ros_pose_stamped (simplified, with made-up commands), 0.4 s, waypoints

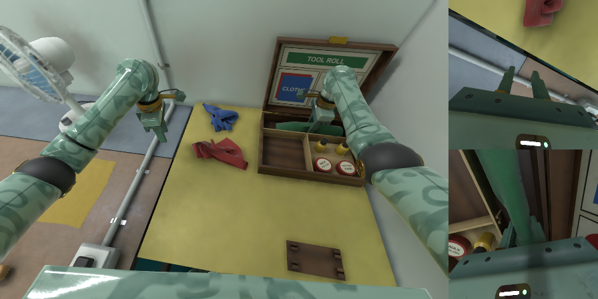R 643 -310 819, 6 0 -100, 99 -9 6, 29. L 527 226 878, -1 0 -100, -99 -16 1, 35. Base. Head 3 54. Camera 152 4 1330, 58 3 -81, 5 -100 0
right_pose: {position: {x: 0.6431, y: -0.3099, z: 0.8185}, orientation: {x: 0.740, y: 0.672, z: 0.020, w: 0.020}}
right_gripper: {position: 0.0291}
left_pose: {position: {x: 0.5272, y: 0.2261, z: 0.8783}, orientation: {x: 0.762, y: -0.648, z: -0.001, w: 0.003}}
left_gripper: {position: 0.0350}
base: {forward: 0.0000, left: 0.0000, turn_left: 0.000}
head: {pan: 0.051, tilt: 0.949}

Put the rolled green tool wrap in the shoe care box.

right_pose: {position: {x: 0.6475, y: -0.3102, z: 0.8136}, orientation: {x: 0.739, y: 0.672, z: 0.022, w: 0.027}}
right_gripper: {position: 0.0233}
left_pose: {position: {x: 0.5275, y: 0.2263, z: 0.8788}, orientation: {x: 0.762, y: -0.648, z: -0.001, w: 0.004}}
base: {forward: 0.0001, left: 0.0000, turn_left: 0.000}
head: {pan: 0.053, tilt: 0.949}
